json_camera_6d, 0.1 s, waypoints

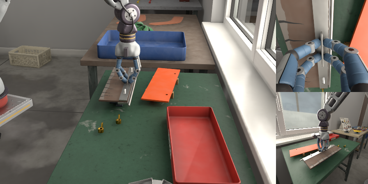R -38 -55 1238, 1 91 42, 99 4 -9, 3, tips 18 -9 146, 18 9 147, -18 9 147, -18 -8 147. Base. Camera 532, 0 -91 -42
{"arm": {"position": [-0.038, -0.055, 1.238], "rotation": [0.101, -0.417, 0.903, 0.995, 0.038, -0.094], "gripper": 0.003, "thumb": [0.018, -0.009, 0.146], "index": [0.018, 0.009, 0.147], "middle": [-0.018, 0.009, 0.147], "ring": [-0.018, -0.008, 0.147]}, "base": [0.000, 0.000, 0.000]}

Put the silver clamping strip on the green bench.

{"arm": {"position": [-0.039, -0.056, 1.237], "rotation": [0.090, -0.414, 0.906, 0.996, 0.029, -0.086], "gripper": 0.000, "thumb": [0.018, 0.019, 0.130], "index": [0.018, -0.030, 0.120], "middle": [-0.018, -0.029, 0.121], "ring": [-0.018, 0.028, 0.121]}, "base": [0.000, 0.000, 0.000]}
